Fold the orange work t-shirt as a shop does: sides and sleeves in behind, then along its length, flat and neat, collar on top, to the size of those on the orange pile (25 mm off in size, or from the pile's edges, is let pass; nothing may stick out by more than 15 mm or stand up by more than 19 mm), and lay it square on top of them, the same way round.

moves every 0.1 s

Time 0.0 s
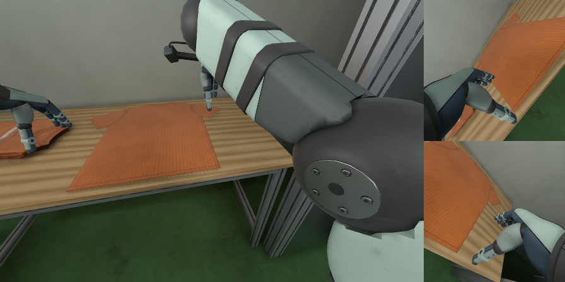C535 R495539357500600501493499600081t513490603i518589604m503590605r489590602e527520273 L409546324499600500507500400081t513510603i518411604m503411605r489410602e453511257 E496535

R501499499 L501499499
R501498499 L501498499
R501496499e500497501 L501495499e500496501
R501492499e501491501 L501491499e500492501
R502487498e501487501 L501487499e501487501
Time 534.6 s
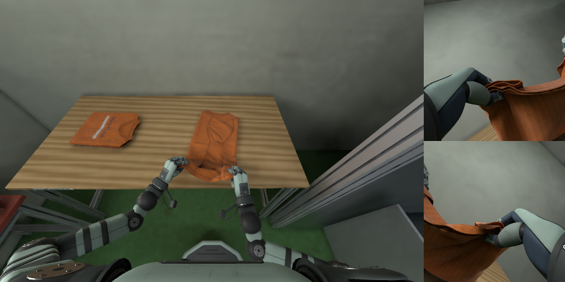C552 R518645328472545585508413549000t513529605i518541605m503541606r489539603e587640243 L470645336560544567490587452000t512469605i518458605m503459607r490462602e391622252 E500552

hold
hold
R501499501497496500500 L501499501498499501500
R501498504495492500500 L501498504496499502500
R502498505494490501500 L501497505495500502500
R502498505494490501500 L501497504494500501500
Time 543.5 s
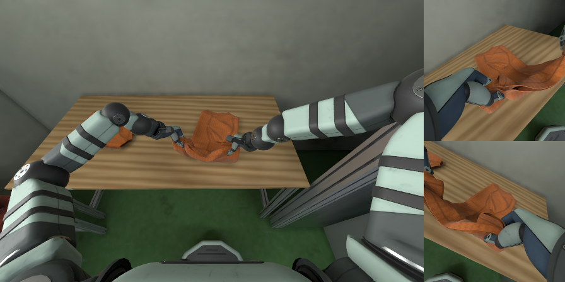C552 R515631341456588485509521597000t512528605i518540605m503541606r490539603e575534295 L467632350543586474482480404000t513468605i518458606m503459607r490462602e397590290 E500552

hold
hold
B505499500
B513498500
B522496500
B530494500
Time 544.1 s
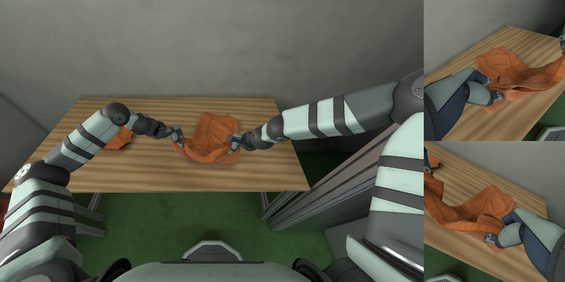C552 R515631342456588485509521597000t512528605i518540605m503541606r490539603e575534297 L467631351543587474482481404000t513468605i518458606m503459607r490462602e398590292 E500552

B538493500
B543492500
B547491500
B549491500
B548491500
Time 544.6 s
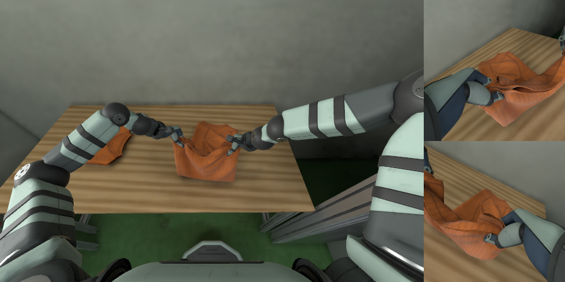C552 R515631341456588485509521597000t512528605i518540605m503541606r490539603e574534292 L467632350543586474482480404000t513468605i518458606m503459607r490462602e397590288 E500552

B546491500
B543492500
B537493500
B530494500
B522496500
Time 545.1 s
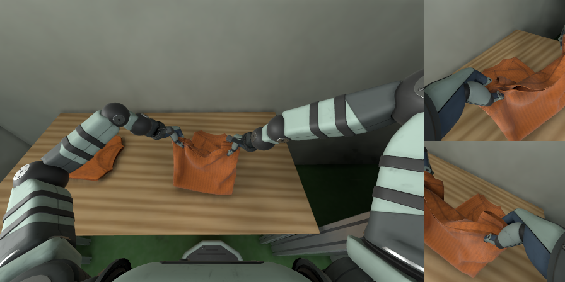C552 R515631340456588485508521597000t512528605i518540605m503541606r490539603e574533292 L467632349543586474481480404000t513468605i518458606m503459607r490462602e397590287 E500552

L500498496500500500500 B514498500
hold
hold
hold
hold
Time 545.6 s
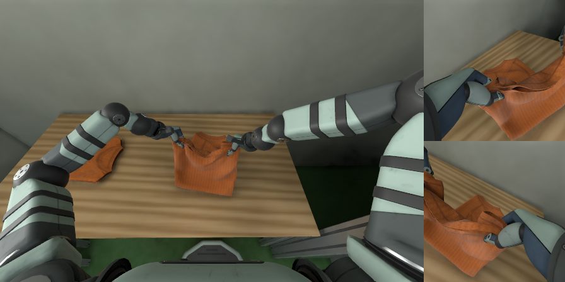C552 R515631341456588485509521597000t512528605i518540605m503541606r490539603e575533295 L467631350543586474481480404000t513468605i518458606m503459607r490462602e397590291 E500552

hold
hold
hold
hold
hold
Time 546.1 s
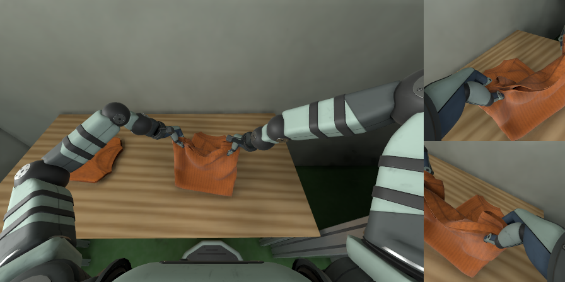C552 R515631341456588485508521597000t512528605i518540605m503541606r490539603e575534295 L467632349543586474481480404000t513468605i518458606m503459607r490462602e397590290 E500552

hold
hold
hold
hold
hold
hold
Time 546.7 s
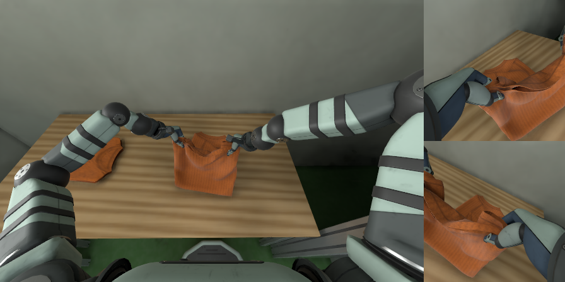C552 R515631341456588485509521597000t512528605i518540605m503541606r490539603e575534295 L467632350543586474481480404000t513468605i518458606m503459607r490462602e397590290 E500552

L500499498
hold
hold
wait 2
R502502503500501500500 L501502504499500500500
R504505508499501500500 L501505508498500500500
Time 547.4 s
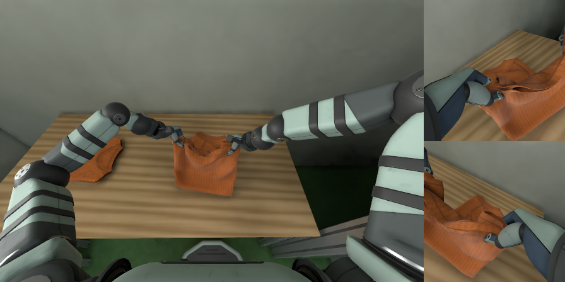C552 R515631342456588485509521597000t512528605i518540605m503541606r490539603e575534295 L467632350543586473481479404000t513468605i518458606m503459607r490462602e398590291 E500552

R506507510498501500500 L502506511
R506507510498502500500 L501506512499500501500
R505506510499502500500 L501506511499500501500
R504507509499502500500 L501506510499500500500
R504508510 L502508510499500500500
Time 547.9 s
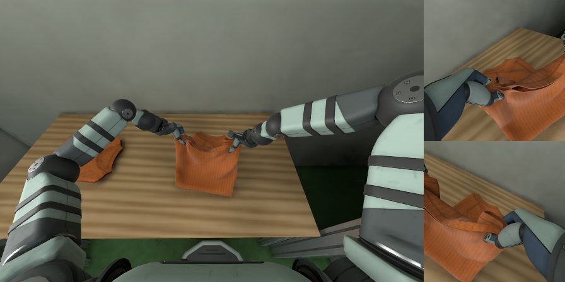C552 R518635348455588484512524596000t512528605i518540605m503541606r490539603e574538298 L467636357543586471481476405000t513468605i518458606m503459607r490462602e402590294 E500552

R503510511499501500500 L502510510
R503512511 L503511511499500501500
R503512511 L503512511
R503511511500501501500 L503511511
R503511510499501500500 L502511511
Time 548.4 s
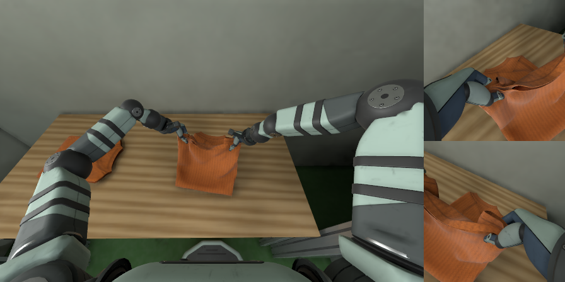C552 R519642354454587483513525596000t512528605i518540605m503541606r490539603e573544301 L468642363542585469481475405000t513468605i518458606m503459607r490462602e409590298 E500552

R503511510499501500500 L502511510499500500500
R503511511 L503511510
R503512510499501500500 L503511511
R503511511 L503511511
R503511511500501500500 L502511511
